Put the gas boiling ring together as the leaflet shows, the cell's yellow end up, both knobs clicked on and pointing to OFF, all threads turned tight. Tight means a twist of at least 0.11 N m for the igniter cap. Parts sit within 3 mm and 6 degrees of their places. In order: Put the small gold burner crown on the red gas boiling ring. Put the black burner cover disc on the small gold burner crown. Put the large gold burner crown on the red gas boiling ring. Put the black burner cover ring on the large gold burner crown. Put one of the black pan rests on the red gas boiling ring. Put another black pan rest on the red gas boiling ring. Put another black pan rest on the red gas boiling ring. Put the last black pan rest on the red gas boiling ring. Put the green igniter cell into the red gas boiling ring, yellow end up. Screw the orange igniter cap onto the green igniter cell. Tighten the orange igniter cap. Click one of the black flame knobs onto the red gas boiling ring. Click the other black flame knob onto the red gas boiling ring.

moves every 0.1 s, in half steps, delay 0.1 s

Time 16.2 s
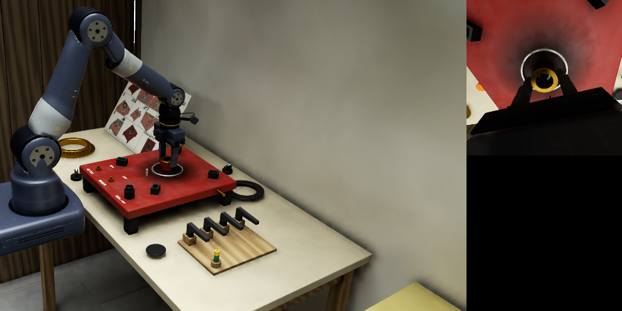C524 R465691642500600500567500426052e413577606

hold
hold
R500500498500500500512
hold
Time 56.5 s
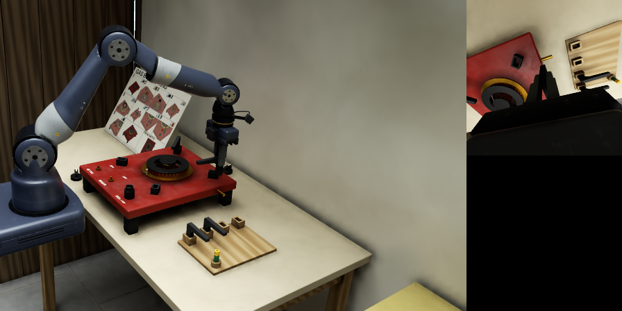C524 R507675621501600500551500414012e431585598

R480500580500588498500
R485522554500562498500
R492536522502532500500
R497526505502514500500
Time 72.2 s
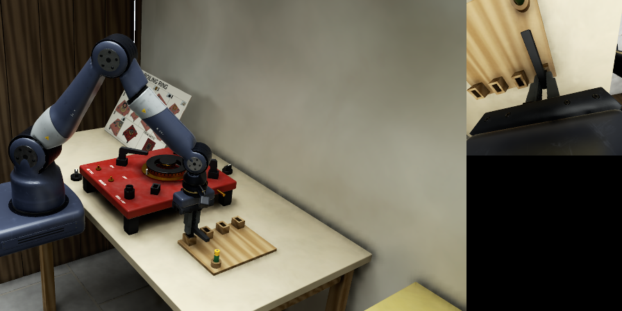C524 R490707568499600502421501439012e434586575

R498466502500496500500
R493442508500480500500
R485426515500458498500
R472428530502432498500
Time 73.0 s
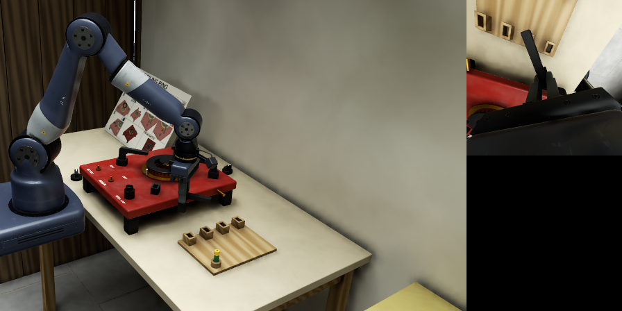C524 R481685580500600501492501400012e414574581

R462468545500410500500
R460468545502410498500
R459468547502410498500
R459470547500410500500
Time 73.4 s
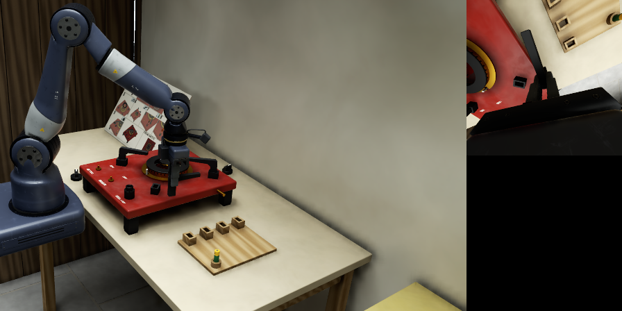C524 R473679589501600501550500413012e406571584

R457472550500410500500
R454480555500412500500
R450492555500414500500
R467518538500438500500
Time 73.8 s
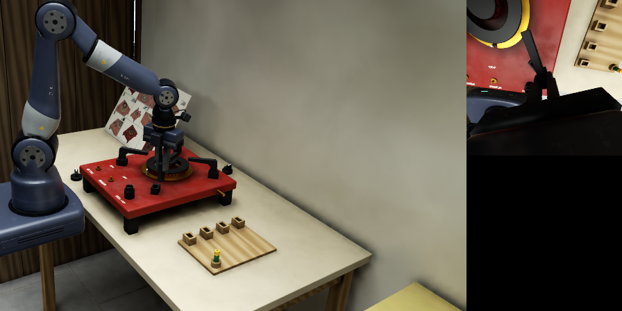C524 R463674601501600500594499465012e396569585

R485536515502466500500
R497526505502486500500
R500508500
hold
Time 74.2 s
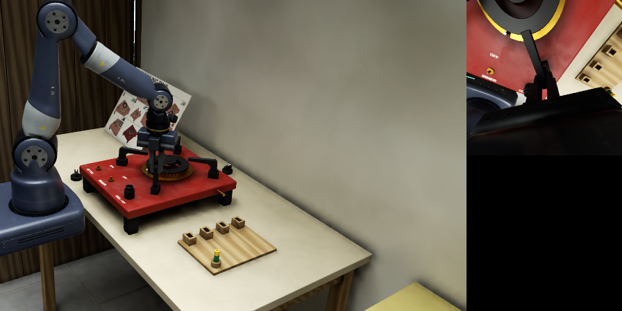C524 R460680605501600500599499488012e396569587

hold
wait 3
R502498498
hold
hold
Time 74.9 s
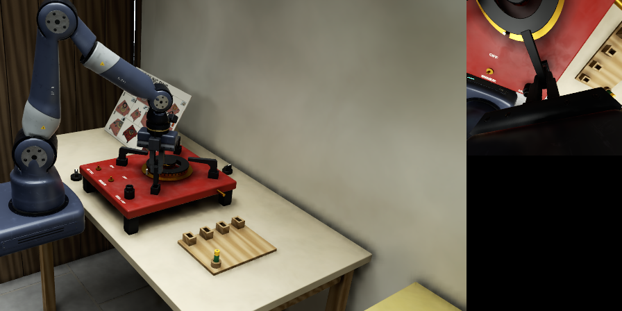C524 R461680604501600500599499487012e396569587

hold
R498502500
R498506500
R498516500
R500526500
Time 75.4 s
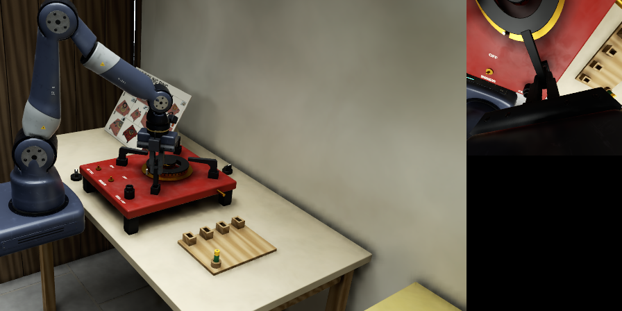C524 R460681604501600500599499487012e397569587

R500530500
R500526498
R500516498
hold
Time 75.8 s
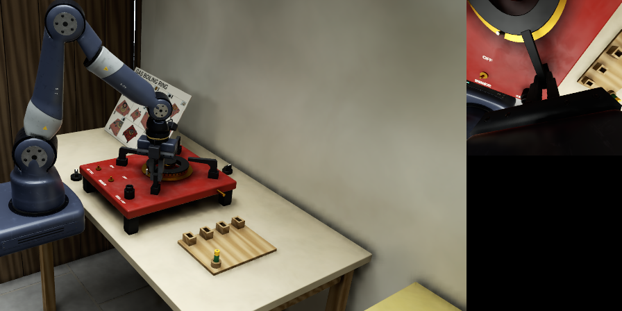C524 R460687604501600500599499487012e401570588

R500500500
hold
R500502500500500500514
hold
R500500500
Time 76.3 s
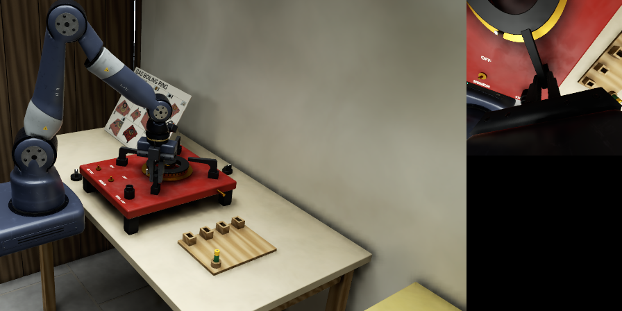C524 R460687604501600500599499487019e401570588

hold
R500494500
R500474498
R505450493500504500508
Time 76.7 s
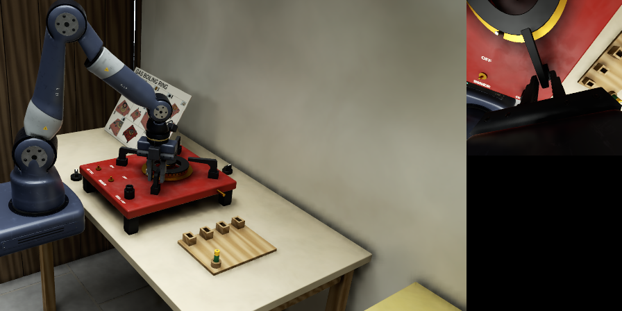C524 R460686604501600500599499487026e401570588

R528446466500526500500
R552454436500550500500
R568480416500564500500
R576504406498572500500
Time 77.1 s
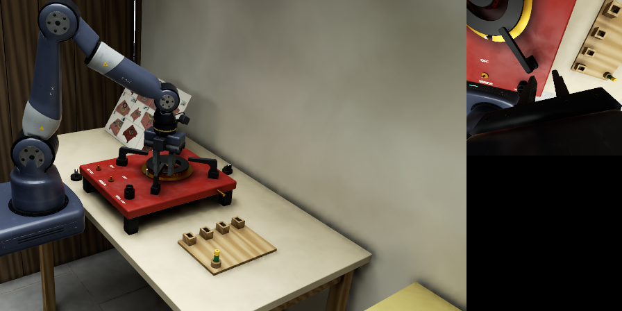C524 R468676595501600500593499463034e398569585

R578518404498578500500
R578520404500580500500
R578522404500582500500
R578522404498582498500
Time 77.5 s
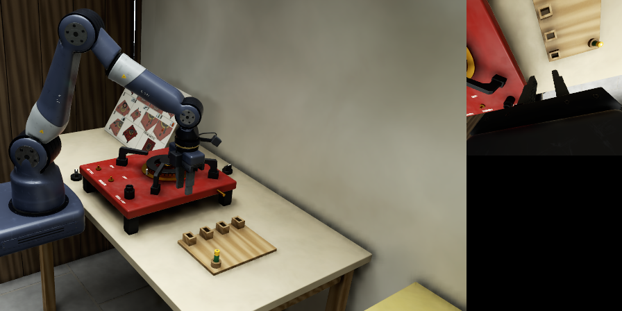C524 R487680571500600501550500413034e417575578

R578524404498582498500
R576526404498578498500
R573538411500572498500
R567552419500564498500
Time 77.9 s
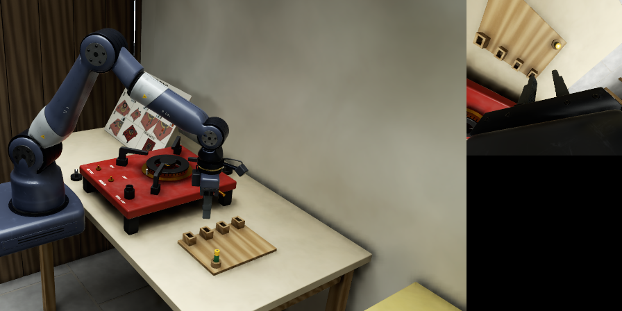C524 R502685553500600500499500400034e428583571

R541556451498542500500
R514552481498520500500
R504532497500508498500
hold
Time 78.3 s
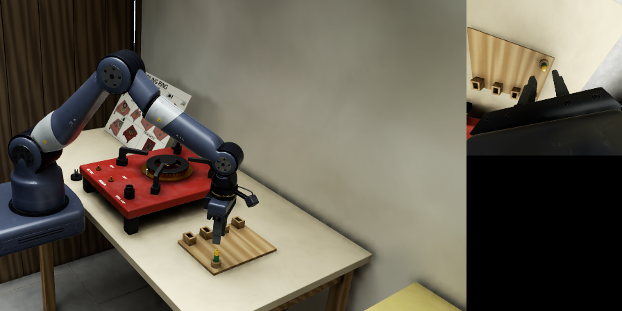C524 R510696543500600500472500404034e440593564

hold
hold
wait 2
R496500503
hold
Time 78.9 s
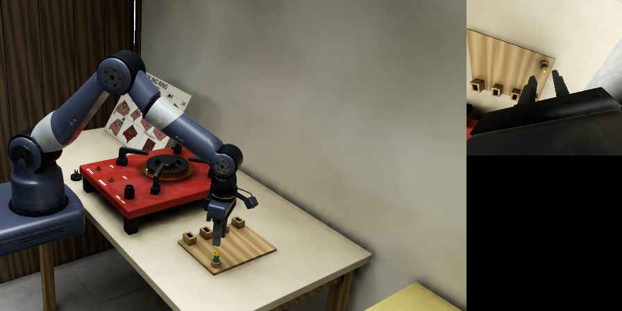C524 R510696543501600500471500404034e440594564

hold
hold
R498520500
R498542498
R498546498
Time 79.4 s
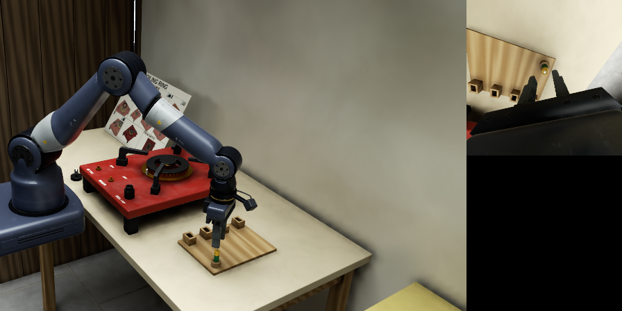C524 R510700544500600500472500404034e441594564

R500536500
R498520500
R498506500
hold
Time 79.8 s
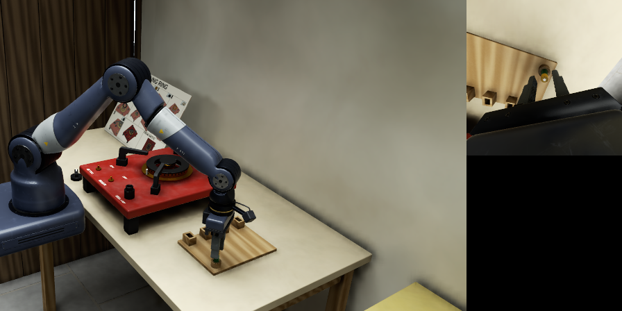C524 R510706543501600500471500404034e444598563

R498498500500500500476
hold
hold
hold
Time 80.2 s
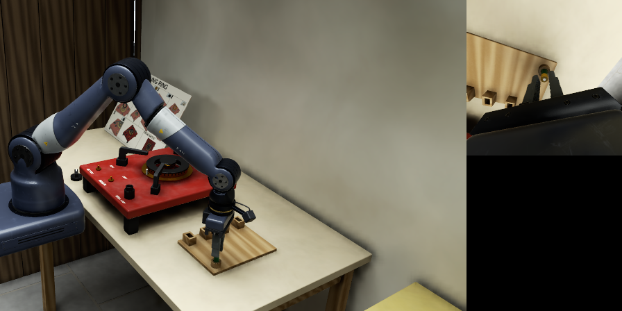C524 R510706543501600500471500404016e444598563

hold
hold
R500498500500500500496
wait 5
R498484500
R496466503
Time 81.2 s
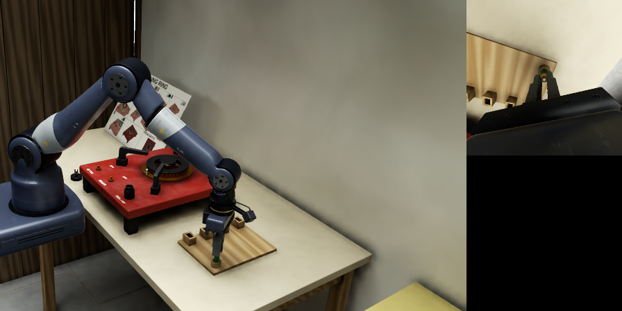C524 R510705543500600500471500404013e443597563

R484440512
R465420526500498500500
R438422544500496500500
R418440558
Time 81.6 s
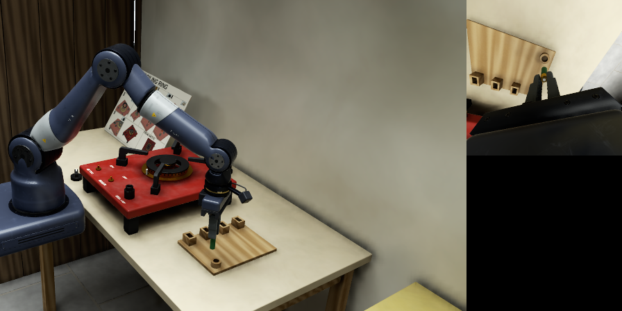C524 R505692547501600500472500404013e437590566

R406450567500496502500
R402456570500496502500
R402460570500496502500
R402460570500496502500
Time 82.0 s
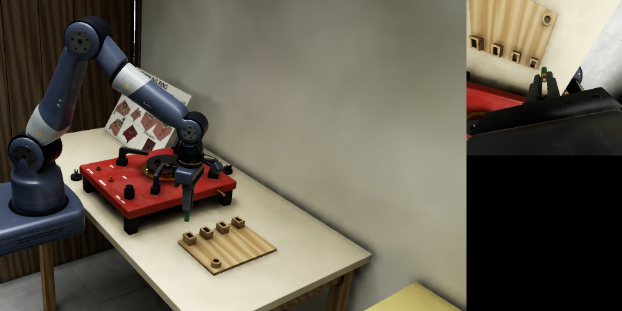C524 R485682562501600499475499403013e418577574

R402460570500494500500
R402460570
R402460570502496502500
R404464569502496502500
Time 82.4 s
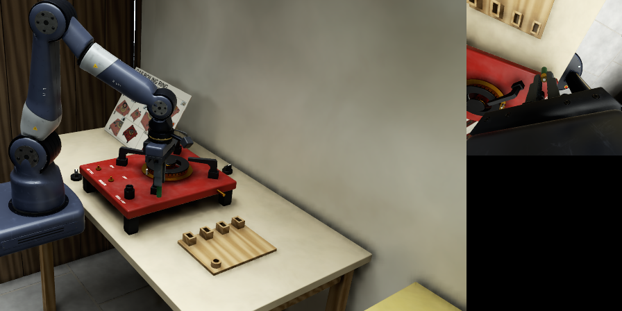C524 R461672579501600499479500402013e389568582

R403476571500496502500
R408494566500496502500
R442520543
R475538517
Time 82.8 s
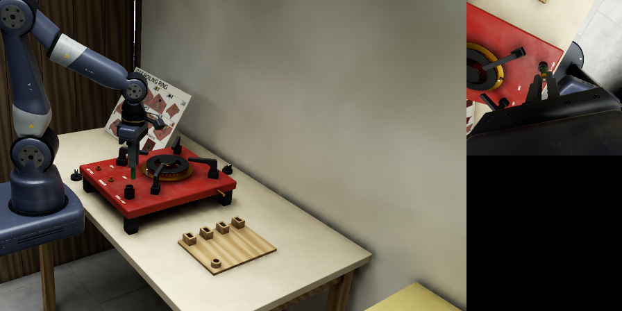C524 R443671592501600499482499402013e372567581

R495530505
hold
hold
hold
hold
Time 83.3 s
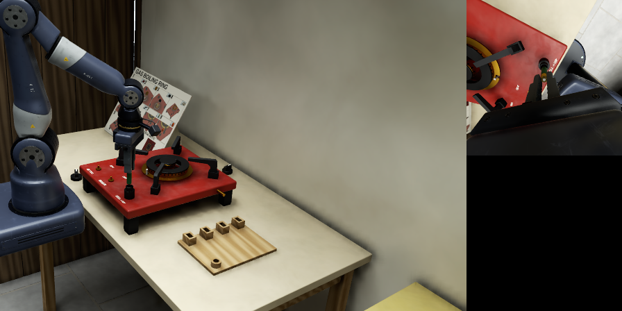C524 R442675593501600500482500402013e374567581

hold
R502500498
hold
hold
R502500500
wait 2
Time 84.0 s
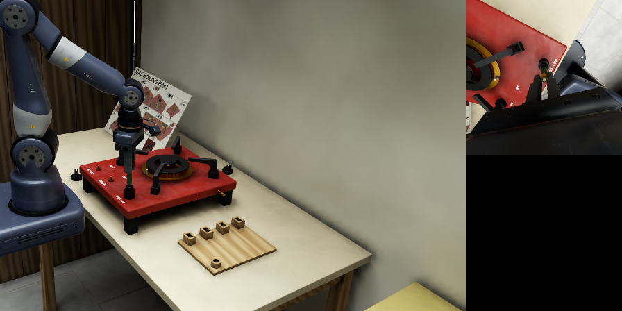C524 R442675593501600500481500402013e374567581

R500504500
R500508500
R500518500
R500528500
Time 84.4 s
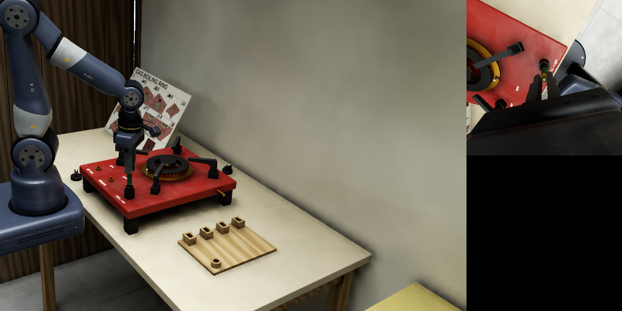C524 R442676593501600500481500402013e375567581

R500532500
R500532500
R500532500
R500530498
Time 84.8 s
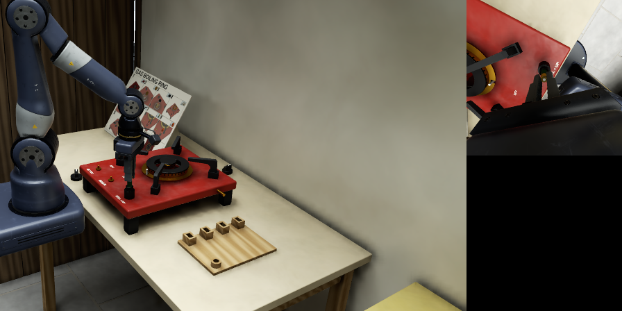C524 R442682593500600500481500402013e380567582

R500518498
hold
R500502500
hold
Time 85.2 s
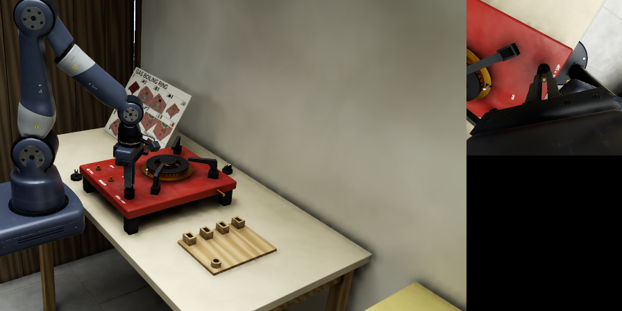C524 R442686593501600500481500402013e384567583

R500502500500500502515
hold
hold
hold
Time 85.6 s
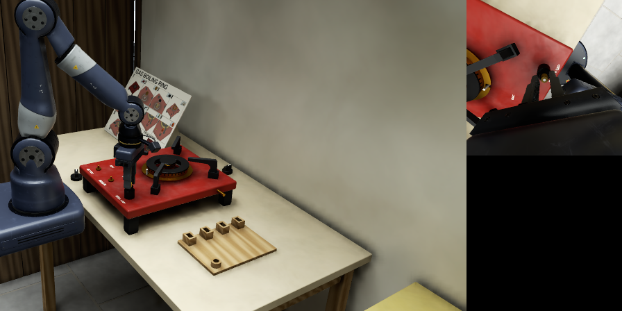C524 R442687593500600500481500402027e385567583

R500494500500500498526
R500472502500496498500
R496450511500490500500
R489438543500480500500
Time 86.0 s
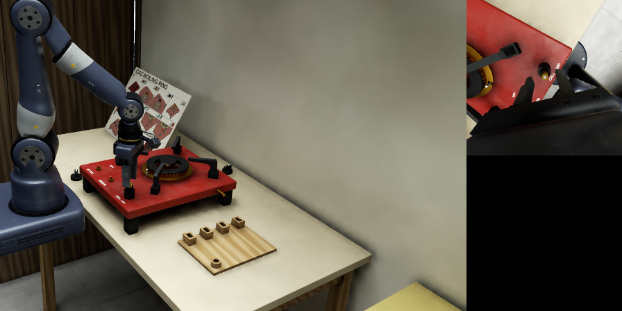C524 R442681594501600500485500401054e379567582

R482440579500470500500
R477456605500462500500
R473478616500460502500
R472492618500456502500
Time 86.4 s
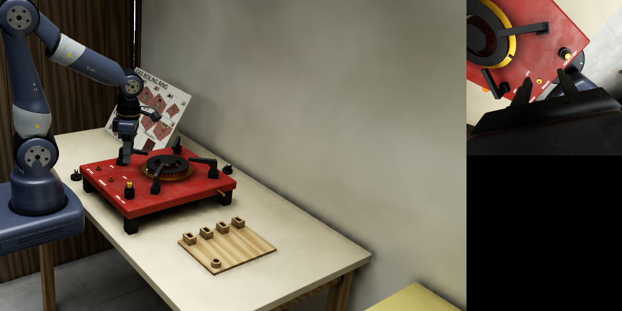C524 R437671615501600499511499401054e375567580

R470498623502454502500
R470500621502454502500
R470502623502452502500
R472508622502450502500
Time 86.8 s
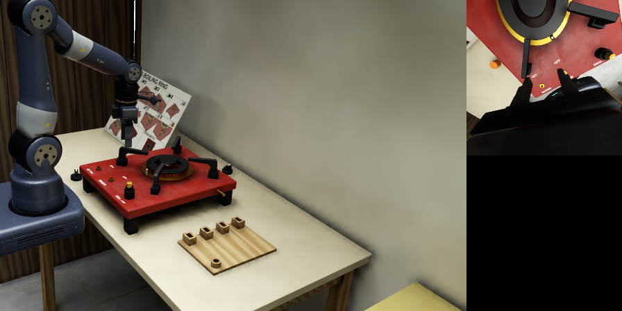C524 R430671641501600500545499411054e383567588

R472514618502452502500
R472526618502452502500
R473538614502454500500
R475556605500456500500
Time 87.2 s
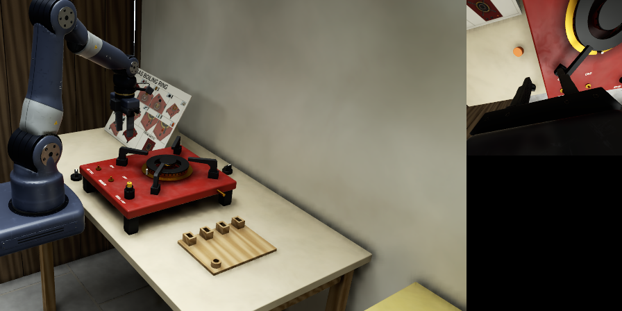C524 R424676667501600500573499432054e391571605

R478574592500458502500
R484594569502460502500
R489604545502464502500
R494590522502476500500
